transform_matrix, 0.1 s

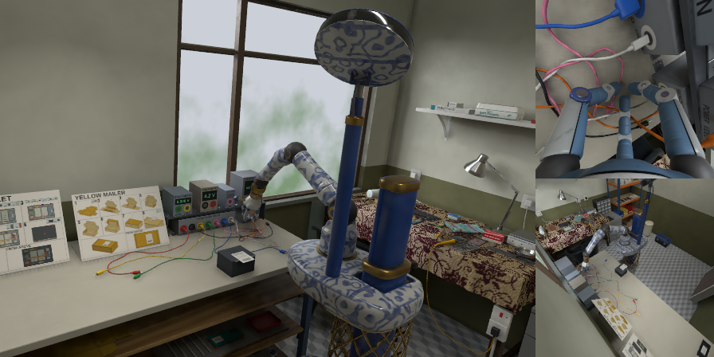R 706 -24 62, 36 3 -93, 52 -84 18, 12, tips 0 -15 146, 12 7 146, -12 7 145. Base. Camera -876 1141 818, 75 -61 -26, -61 -79 9
matrix: 0.775 0.518 0.361 0.706 0.548 -0.836 0.025 -0.024 0.315 0.178 -0.932 0.062; gripper: 0.012; thumb: 0.000 -0.015 0.146; index: 0.012 0.007 0.146; middle: -0.012 0.007 0.145
base: 0.000 0.000 0.000

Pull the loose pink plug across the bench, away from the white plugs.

matrix: 0.686 0.616 0.388 0.716 0.639 -0.764 0.083 -0.023 0.348 0.192 -0.918 0.056; gripper: 0.016; thumb: 0.000 -0.016 0.147; index: 0.014 0.008 0.147; middle: -0.014 0.008 0.146
